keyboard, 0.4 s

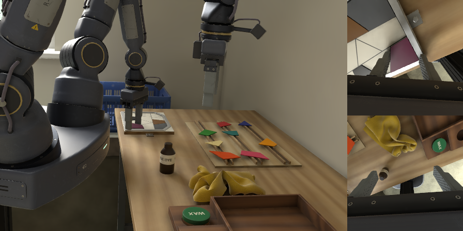R 94 198 862, 0 100 0, -17 0 -99, 110. L -107 416 1302, 0 100 -1, -39 -1 -92, 57. Base. Camera 1244, 2 28 96, 100 -7 0

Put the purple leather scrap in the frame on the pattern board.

L> z5
